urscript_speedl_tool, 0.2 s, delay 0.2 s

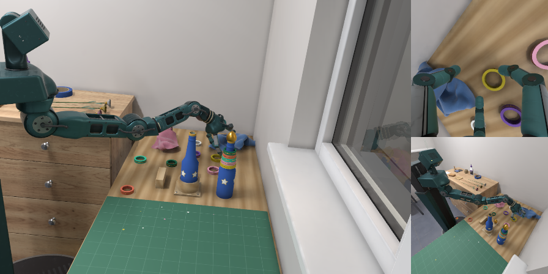R 142 693 1515, 39 91 12, -87 41 -27, 82, tips 0 -49 153, 43 25 152, -43 25 152. Base. Camera 759, 4 40 92, 100 -9 0

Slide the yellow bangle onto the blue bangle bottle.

speedl(in_tool([-0.006, 0.065, 0.107, 0.00, 0.00, 0.00]), a=5)
rq_move(113)
set_thumb([0.000, 0.000, 0.000])
set_index([0.000, 0.000, 0.000])
set_middle([0.000, 0.000, 0.000])
set_base([0.000, 0.000, 0.00])
